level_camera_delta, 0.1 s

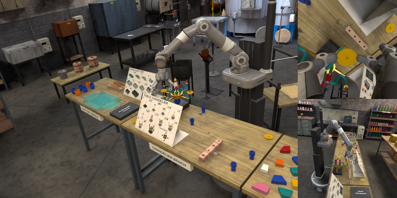R 3 857 1789, -3 100 -1, -100 -3 7, 48, tips 0 -38 162, 30 94 176, 0 34 165, -30 94 176. Base. Camera 1958, -6 46 89, 99 14 0

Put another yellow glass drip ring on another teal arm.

R501505499500500500485t500509497i500500500m500487495r500500500 B500500500
